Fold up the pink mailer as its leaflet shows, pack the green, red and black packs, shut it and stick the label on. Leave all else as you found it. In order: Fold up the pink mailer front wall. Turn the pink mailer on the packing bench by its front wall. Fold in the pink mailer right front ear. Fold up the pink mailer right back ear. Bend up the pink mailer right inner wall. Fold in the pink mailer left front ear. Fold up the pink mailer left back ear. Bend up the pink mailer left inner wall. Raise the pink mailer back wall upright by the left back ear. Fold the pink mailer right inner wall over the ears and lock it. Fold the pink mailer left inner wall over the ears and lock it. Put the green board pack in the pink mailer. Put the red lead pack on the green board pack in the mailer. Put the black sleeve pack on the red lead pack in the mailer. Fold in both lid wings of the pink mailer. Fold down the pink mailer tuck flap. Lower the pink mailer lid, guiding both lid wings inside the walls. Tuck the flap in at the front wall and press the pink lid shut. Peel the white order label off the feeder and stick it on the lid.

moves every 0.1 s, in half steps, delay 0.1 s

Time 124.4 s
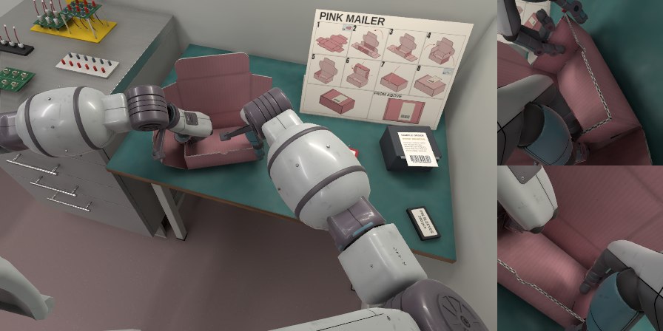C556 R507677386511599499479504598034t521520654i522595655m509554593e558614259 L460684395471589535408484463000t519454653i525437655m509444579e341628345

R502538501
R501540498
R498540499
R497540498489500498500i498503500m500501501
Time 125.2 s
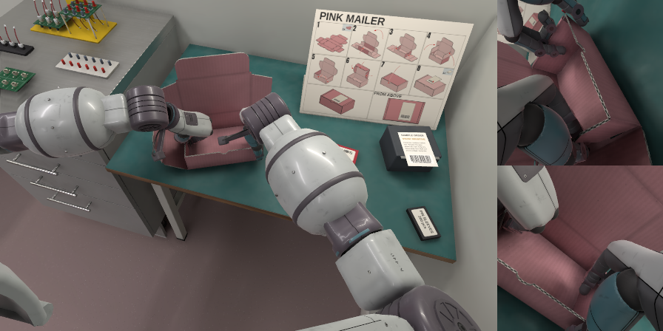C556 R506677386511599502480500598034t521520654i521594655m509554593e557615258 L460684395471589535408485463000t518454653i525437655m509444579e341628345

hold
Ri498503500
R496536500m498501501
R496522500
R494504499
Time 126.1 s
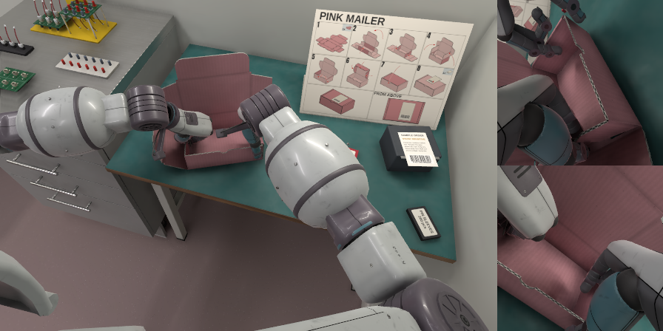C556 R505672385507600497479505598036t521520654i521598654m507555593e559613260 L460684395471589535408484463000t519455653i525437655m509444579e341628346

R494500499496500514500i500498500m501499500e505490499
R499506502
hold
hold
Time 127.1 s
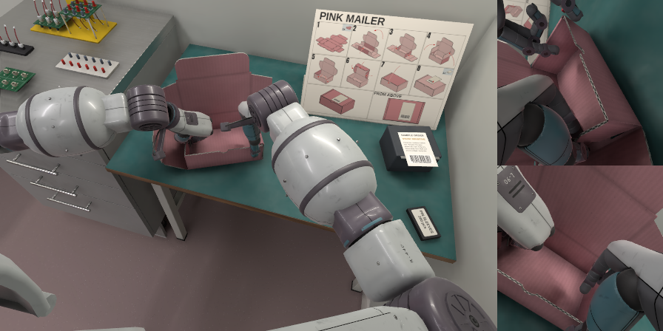C556 R503672384501600495479505598035t521520654i521596654m508554593e559612259 L460684395471589535408484463000t519455653i525437655m509444579e341628346

hold
hold
R503506502499496502500 L491544492495500504500t506472489i506527487
R506506501500484500500 L489540491498498499500t503486496i503514495
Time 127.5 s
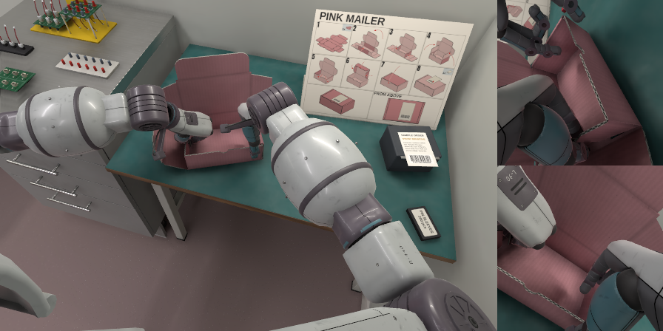C556 R503673384501600495478505597035t521520654i521596654m508554593e559612259 L460684395471589535408485463000t519455653i525437655m509444579e341628345

R511506502498470499500 L489536491502498492500t500501500i500499500
R513508501498464499500 L489532491504498486500
R512504503499462502500 L491526492505496484500
R512506500499462502500 L492522493508496484500t501500500i500498501
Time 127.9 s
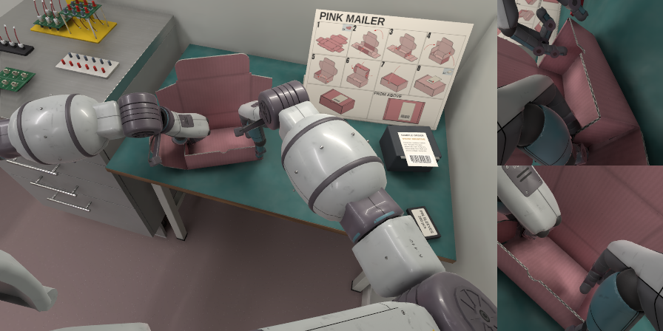C556 R506673384503600496455505589035t521520654i521596654m508554593e562608260 L460684395480590539408497460000t517457653i525438654m509444579e335632341

R511506502499462502500 L492516493509496482500t501501500i499497501e466518471
R509508501500462500500 L491512492509496482500t503504500i498489502m500500501
R508508502498462499500 L491506492509496482500t505509500i498484500m500501507
R506508501497460501500 L495488490503496488500t507514500i498484497m500500507
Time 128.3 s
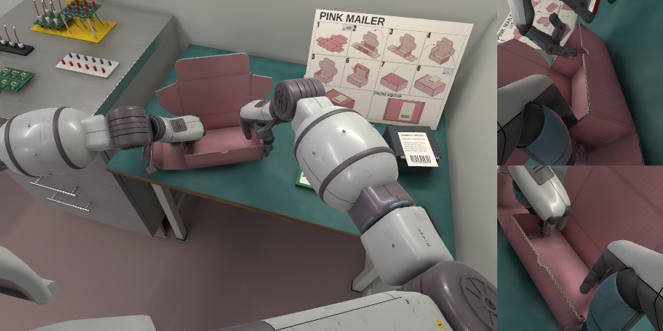C556 R508673385504600497432505573035t521520654i521596654m508554593e562606264 L459684394490589545410511458001t517458652i524430656m509445581e329635335

R504508500497460501500 L496470484498494492500t507519500i498483499m500500507
R504508505500462500500 L497456477495492492500t504518500i498488500m500500503
R506510506500462500500 L498456468495488490500t500510501i499491501m500500503
R504510509500462500500 L495458457492482481500t498507501i499492500m500500503
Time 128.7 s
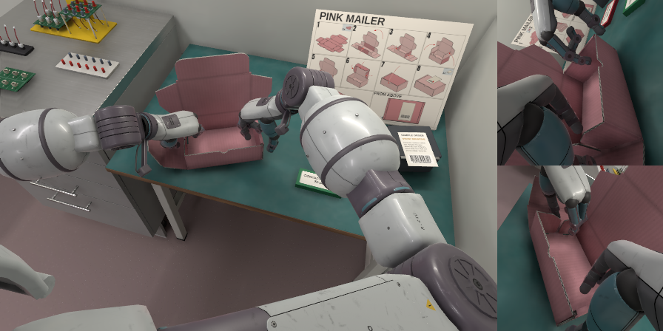C556 R509674386504600499414504551035t521520654i521596654m508554593e560607269 L459674389494590543414517453029t523479653i522413655m509445588e327636333

R503506514500462500500 L494464448494476475500t498505501i499491500e487534452
R504506516501462498500 L489470444494474471500t499503500m500500503
R503504518501462498500 L488480446493472473500t500501500
R506506517501462498500 L485494447492472474500t500499500
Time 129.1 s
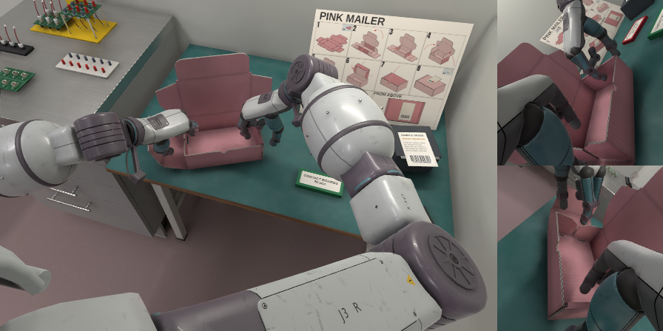C556 R510674390505600502403504525035t521520654i521596654m508554593e556607278 L458667378505592538428530437037t522483653i521405655m509445591e324644322

R507506520501462498500 L483504450492470474500t500498500m500501502
R512510523501462498500 L482510452492470474500t500497500
R514512527501464498500e473490556 L482512452491470476500e496540416
R513514524501468498500 L483510450491470476500e498536417
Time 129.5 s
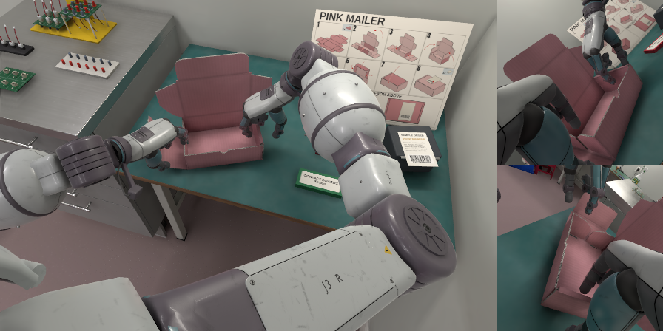C556 R512674395504600505400504498035t521520654i521596654m508554593e551607289 L455667368515593534450537422035t522480653i521404655m509446593e323653305

R510518518501476498500 L484510453491470476500
R505526508499486497500 L481514454491470476500
R503528502 L479516457491470476500
R500530500 L474516461490470478500
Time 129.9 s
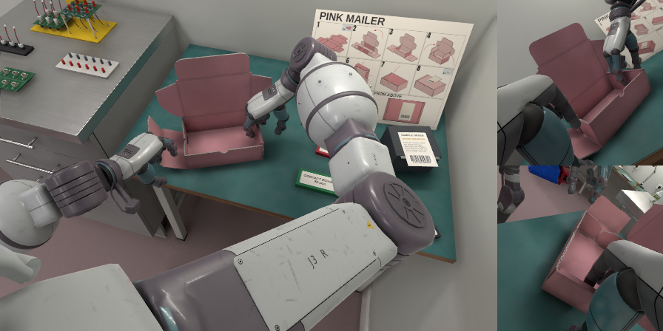C556 R513677398504600506401505486034t521520654i521596654m508554593e547606295 L451668358525591532475538411034t522480653i521404655m509446593e324660286

R501538498 L470522468489468479500e501518417
R504540498 L464526478488468481500e500514423
L460530485487468483500e499512427
Rm500501505 L457530490487466483500e500510430
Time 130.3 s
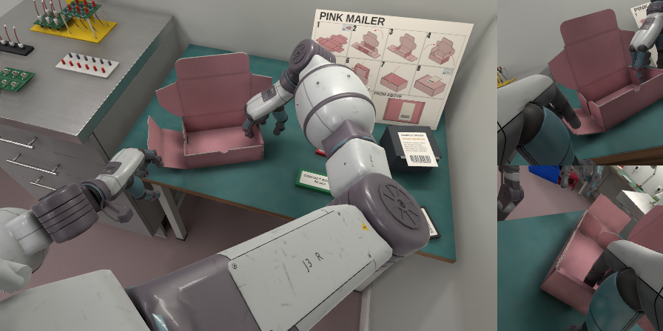C556 R513678398502600507401504485034t521520654i521596654m509554589e547607294 L443672352532590530501532405034t522480653i521404655m509446593e323662269

L458528496487468483500
L466524517489474487500
Rm500502506 L477520542492480490500
Rm500502507 L491514562495488497500
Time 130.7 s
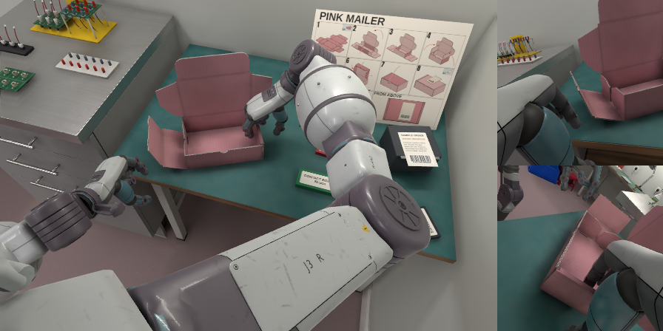C556 R513678398502600508401503486034t521520654i521596654m509554589e547607294 L436677355536588530523523405034t522480653i521404655m509446593e324663261

L501508564e514502539
Rm499502508 L504504544
L502502520500500500500
Rm499501508
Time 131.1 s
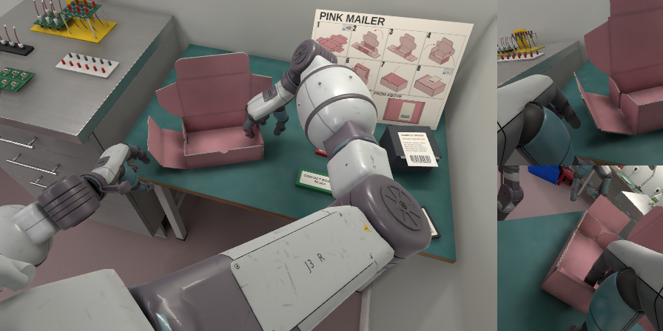C556 R513678398502600508401503486035t521520654i521596654m509554590e547607294 L436678363536589529525521405034t522480653i521404655m509446593e326664266

hold
Rm500501508
Rm500501508
Rm500502508 L503500507
Rm499502508 L503498507
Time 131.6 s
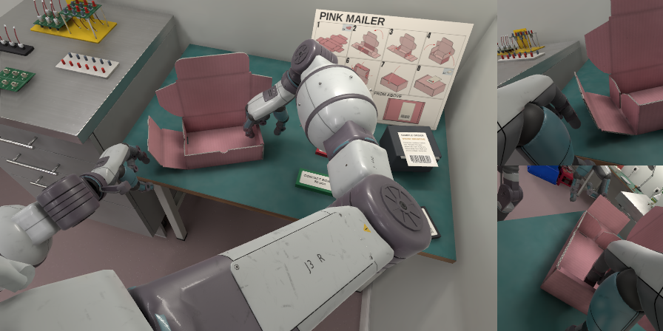C556 R513678398502600508401503486034t521520654i521596654m509553592e547607294 L436678363536589530525522406034t522480653i521404655m509446593e326664266

hold
Rm499502508
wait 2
Rm500503508 L519494507
L536486510499500502500
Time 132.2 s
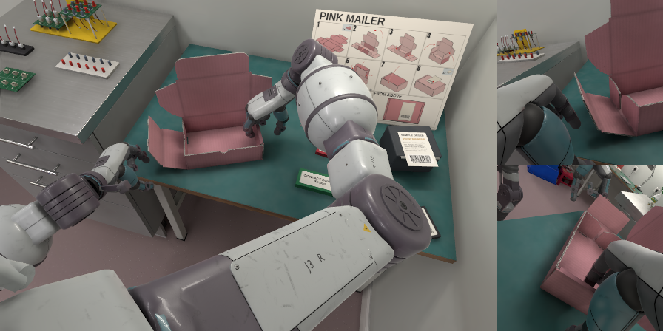C556 R513678398502600508401503486034t521520654i521596654m508553592e547607294 L436677363536589530525522406034t522480653i521404655m509446593e327664266

L552488510496494507500e572514524
L562494509493486512500e589512542
L566494507491480515500e597508556
L561494506493478519500e605504547
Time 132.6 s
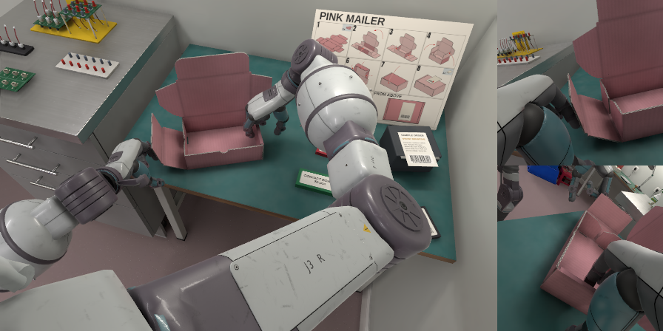C556 R513678398502600508401503486034t521520654i521596654m509554593e547607294 L446675364529591529530521407034t522480653i521404655m509446593e343666274

L555496505497476521500e611502529
L551494505500474523500
L549494508503472525500
L548498510508474526500e593486544
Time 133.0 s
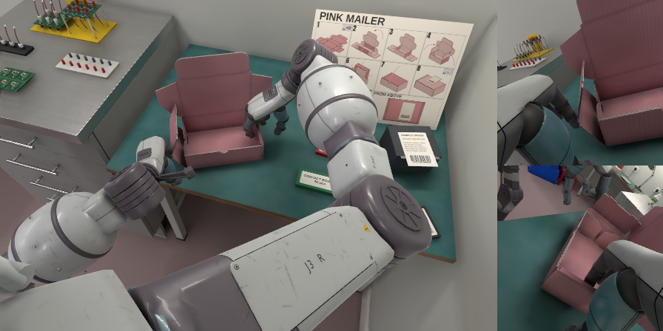C556 R513678398502600508401503486034t521520654i521596654m509554593e547607294 L456673365510594532543525413035t522480653i521403655m509446593e366666279

Rm499503507 L539498516514480527500i501502499e560480566
L528496524520488526500e537480562
L518492529522498525500
L513494529522506522500e504492524
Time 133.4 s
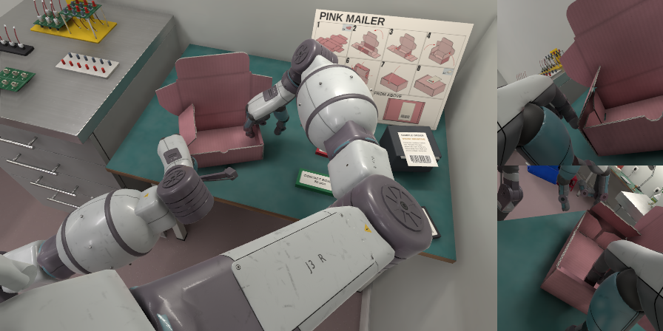C556 R513678398502600508401503486034t521520654i521596654m508554593e547607294 L461671368488589544548544424034t522480653i522405654m509446593e375662290

L515496530516518519500e484498519
Rm500502506 L519500527510530515500
L521500527502534508500i500500501
L523500523494534506500e457488544
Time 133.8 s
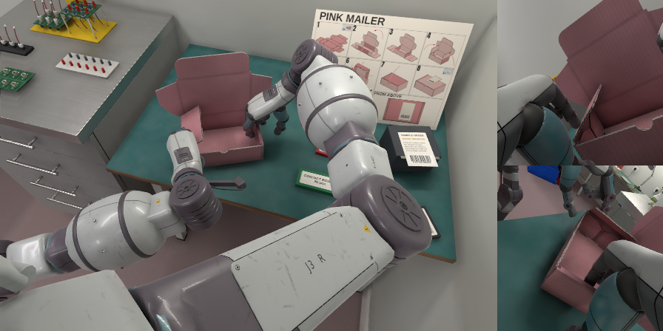C556 R513678398502600508401503486035t521520654i521596654m508554592e547607294 L464670374484582555530557423034t522480653i521404654m509446593e371662295

L528504519485532502500e466486545
L529506517477530500500e478490533
L521510515469524498500e487496518
L510510518467518497500i500502500
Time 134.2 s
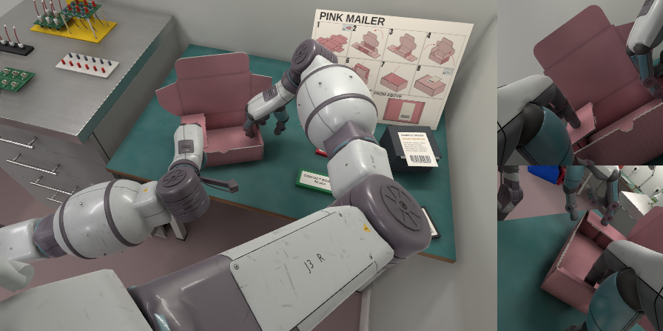C556 R513678398502600508401503486035t521520654i521596654m508554592e547607294 L470670376494588547511548413034t522480653i521404655m509446593e366659302

Rm500501507 L503512518464514497500
L500514519463510499500
L500514516461506502500
L499514513464502506500
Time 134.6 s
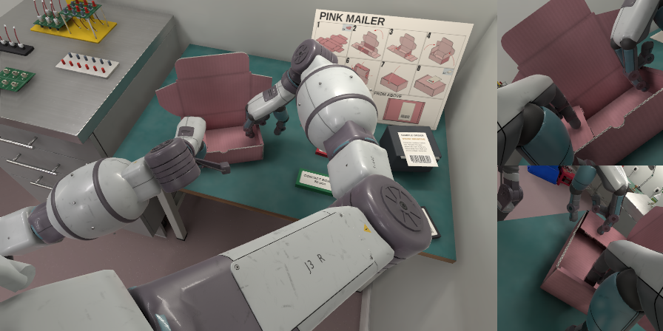C556 R513678398502600508401503486034t521520654i521596654m509554593e547607294 L470672378498597524503524403034t522480653i521405655m509446593e368658305

L499510509476500504500
hold
hold
Rm500502506 L497514510489496507500e517492515
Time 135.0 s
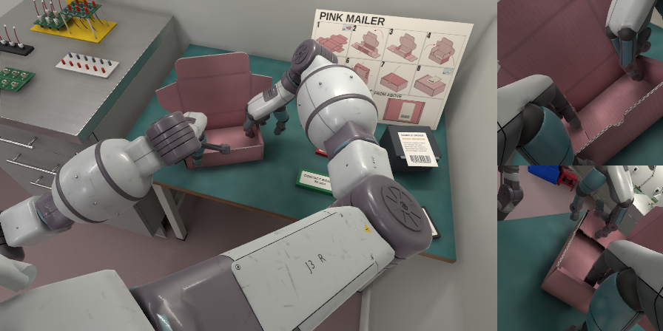C556 R513678398502600508401503486034t521520654i521596654m509554593e547607294 L470673379495599511502511401034t522480653i521405655m509446593e371657306

L493522515477492514500i500500499e535484523
L492526516473488519500e543480526
L487528513475486518500e531480530
L486512508485490505500e502486527
